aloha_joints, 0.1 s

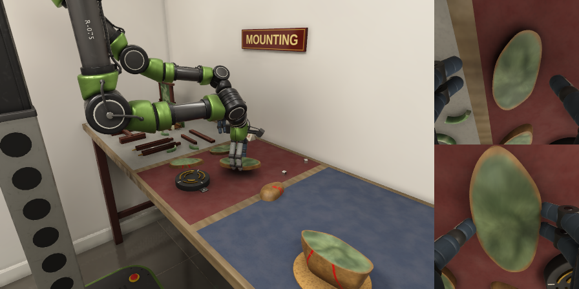R joints 11 -6 96 -148 61 -53, 489 -242 49, 5 2 -100, -84 -55 -5, 63, tips 0 -40 145, 12 41 146, -12 40 146. L joints -18 32 48 44 -77 93, 601 -37 69, -4 -4 -100, -12 -99 5, 92, tips 0 55 145, 12 -54 147, -12 -54 147. Torso joints 789. Base. Camera -94 -930 480, 53 76 -38, 81 -59 -4
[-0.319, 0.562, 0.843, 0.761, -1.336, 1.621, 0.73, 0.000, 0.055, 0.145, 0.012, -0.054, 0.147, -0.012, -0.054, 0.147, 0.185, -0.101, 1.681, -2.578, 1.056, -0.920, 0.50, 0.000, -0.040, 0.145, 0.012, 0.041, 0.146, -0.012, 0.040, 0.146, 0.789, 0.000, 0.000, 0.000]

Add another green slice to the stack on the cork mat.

[-0.319, 0.563, 0.841, 0.761, -1.335, 1.620, 0.74, 0.000, 0.055, 0.145, 0.012, -0.054, 0.147, -0.012, -0.055, 0.147, 0.258, -0.153, 1.736, -2.470, 0.937, -0.959, 0.38, 0.000, -0.015, 0.140, 0.012, 0.021, 0.143, -0.012, 0.020, 0.143, 0.789, 0.000, 0.000, 0.000]
